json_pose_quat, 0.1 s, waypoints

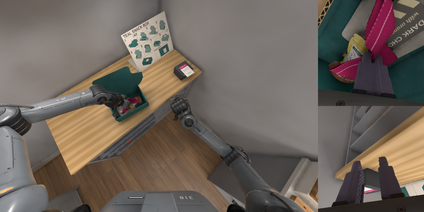R 512 -125 125, 54 -12 -83, 4 99 -12, 26. L 522 225 57, 31 -16 -94, 47 88 0, 4. Base. Head 0 69. Camera 216 0 777, 36 0 -93, 0 -100 0
{"right": {"position": [0.512, -0.125, 0.125], "rotation": [0.282, 0.003, 0.957, -0.063], "gripper": 0.026}, "left": {"position": [0.522, 0.225, 0.057], "rotation": [0.173, 0.238, 0.955, -0.041], "gripper": 0.004}, "base": [0.000, 0.000, 0.000], "head": [-0.001, 1.200]}

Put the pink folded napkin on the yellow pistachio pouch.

{"right": {"position": [0.512, -0.125, 0.124], "rotation": [0.281, 0.003, 0.958, -0.060], "gripper": 0.040}, "left": {"position": [0.521, 0.225, 0.057], "gripper": 0.040}, "base": [0.000, 0.000, -0.001], "head": [0.003, 1.198]}
